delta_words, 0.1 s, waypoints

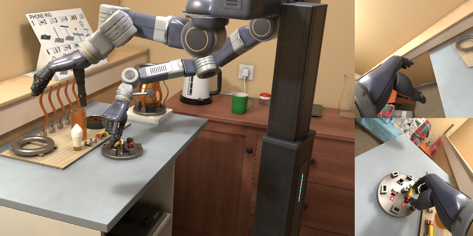R -195 592 1489, -3 100 -7, -36 -7 -93, 11, tips 13 36 123, 18 80 127, 6 45 65, -10 42 58, -21 41 52. L -283 315 1072, -20 98 2, 97 20 -11, 96, tips 15 12 123, 21 -106 124, 4 -106 125, -13 -107 122, -28 -104 102. Base. Camera 637, 1 32 95, 100 -4 0

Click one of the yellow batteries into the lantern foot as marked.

R right 1 up 4 near 1 tipaway 0 open 1t502499501i501501500m500500500r500500499l500500500 L right 0 tipaway 0 B500500500
